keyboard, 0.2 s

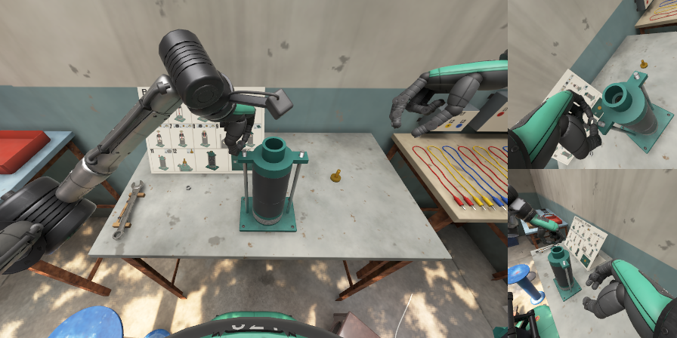R 288 213 307, -45 84 -31, -57 -1 82, 21, tips 15 29 124, 24 65 126, 7 65 126, -10 41 66, -21 39 60. L -28 282 326, -5 100 2, -35 0 -94, 5, tips 18 -32 106, 18 -60 108, 6 -45 63, -10 -43 56, -22 -42 51. Base. Head 0 45. Camera 556, 0 74 68, 100 0 0

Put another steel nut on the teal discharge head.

L> d2 f3 s4 i1 j2 x5
